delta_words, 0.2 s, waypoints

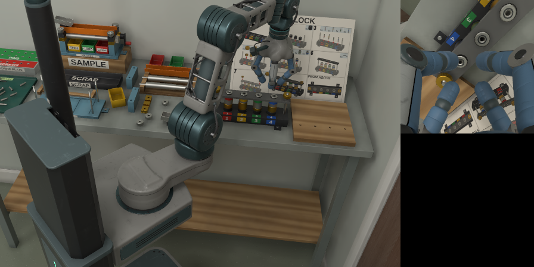R 257 797 1204, 1 100 0, 16 0 99, 35, tips 0 -27 158, 27 0 157, 0 27 157, -27 0 157. Base. Camera 963, 2 65 76, 100 -3 0

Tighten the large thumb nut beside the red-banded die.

R left 35 up 6 away 5 ccw 27 tipleft 1t500500500i500500500m500500500r501500500 B500500500
